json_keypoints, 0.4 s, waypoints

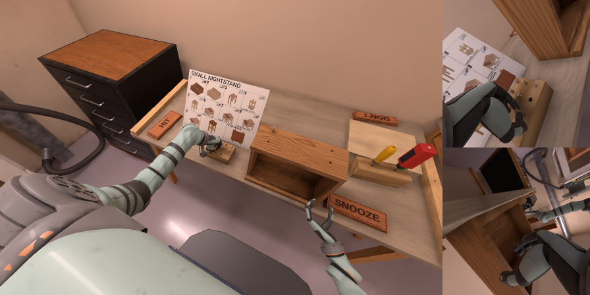R 428 -174 820, 96 2 28, -3 100 2, 42, tips 13 12 105, 17 67 106, 3 67 106. L 503 296 775, 0 -1 -100, -91 42 0, 0, tips 14 -28 90, 16 -45 92, 5 -36 59. Base. Head 27 50. Camera 88 35 1440, 53 29 -80, 45 -89 -3
{"right": {"points": [313.3, -175.6, 786.2, 429.2, -204.7, 819.2, 427.7, -142.3, 820.6], "thumb": [12.8, 11.8, 104.5], "index": [17.4, 66.6, 105.6], "middle": [3.1, 66.9, 105.6]}, "left": {"points": [503.2, 296.6, 895.4, 494.1, 300.2, 775.3, 512.5, 291.7, 775.4], "thumb": [14.4, -28.1, 90.1], "index": [15.7, -45.3, 91.6], "middle": [5.4, -36.4, 59.3]}, "base": [0.0, 0.0, 0.000], "head": [0.471, 0.872]}

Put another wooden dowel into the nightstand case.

{"right": {"points": [313.2, -175.6, 786.2, 429.1, -204.7, 819.3, 427.5, -142.3, 820.7], "thumb": [12.9, 11.5, 104.6], "index": [17.4, 66.5, 105.7], "middle": [3.1, 67.6, 105.5]}, "left": {"points": [503.5, 297.7, 915.2, 494.5, 301.1, 795.2, 512.7, 292.7, 795.3], "thumb": [14.7, -29.2, 89.6], "index": [15.7, -43.3, 91.3], "middle": [5.4, -36.4, 58.6]}, "base": [-0.2, -0.1, 0.000], "head": [0.470, 0.871]}
